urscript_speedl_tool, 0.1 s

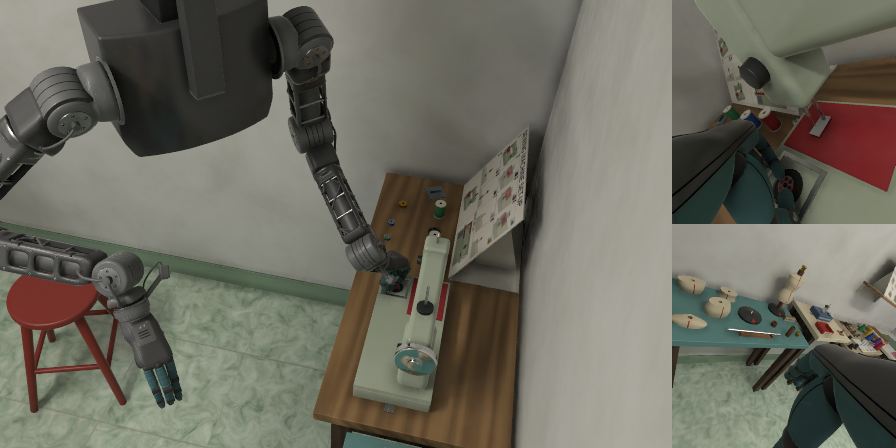R -315 1086 736, 0 100 0, 52 0 -86, 96, tips 15 -12 123, 21 106 124, 4 106 125, -13 107 122. L 176 1306 1163, 3 100 0, -70 2 -72, 6, tips 18 -31 107, 18 -61 108, 6 -44 63, -10 -42 56. Base. Camera 1355, 1 68 73, 100 -2 0

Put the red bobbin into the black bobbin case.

speedl(in_tool([0.000, 0.000, 0.000, 0.00, 0.00, 0.00]), a=5) # right
rq_move(0) # right
set_thumb([0.000, 0.000, 0.000]) # right
set_index([0.000, 0.000, 0.000]) # right
set_middle([0.000, 0.000, 0.000]) # right
set_ring([0.000, 0.000, 0.000]) # right
speedl(in_tool([0.002, 0.000, 0.004, 0.00, 0.00, 0.00]), a=5) # left
rq_move(255) # left
set_thumb([0.000, 0.000, 0.000]) # left
set_index([0.000, 0.000, 0.000]) # left
set_middle([0.000, 0.000, 0.000]) # left
set_ring([0.000, 0.000, 0.000]) # left
set_base([0.000, 0.000, 0.00])
